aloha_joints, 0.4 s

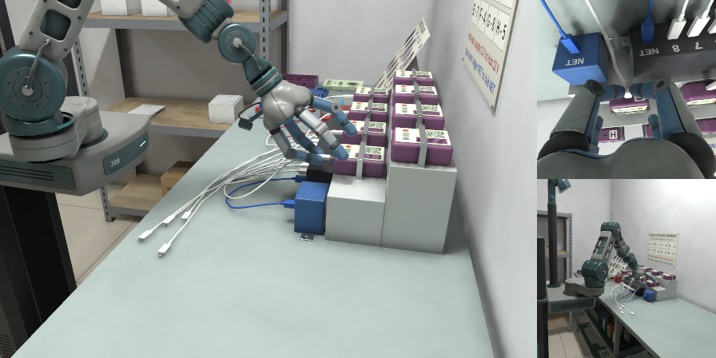R joints 64 -100 24 113 20 7 -14, 603 49 922, 64 4 -77, 58 64 51, 70, tips 0 -15 157, 20 0 156, 0 74 160, -80 0 160. Torso joints 571. Base. Camera 743 -795 1276, -26 86 -44, 96 28 -1
[1.119, -1.742, 0.421, 1.979, 0.347, 0.122, -0.240, 0.44, 0.000, -0.015, 0.157, 0.020, 0.000, 0.156, 0.000, 0.074, 0.160, -0.080, 0.000, 0.160, 0.571, 0.000, 0.000, 0.000]

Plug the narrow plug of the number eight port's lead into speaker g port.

[1.099, -1.719, 0.438, 1.951, 0.358, 0.138, -0.259, 0.34, 0.000, 0.001, 0.148, -0.010, 0.000, 0.137, 0.000, 0.073, 0.161, -0.081, 0.000, 0.160, 0.571, 0.000, 0.000, 0.000]
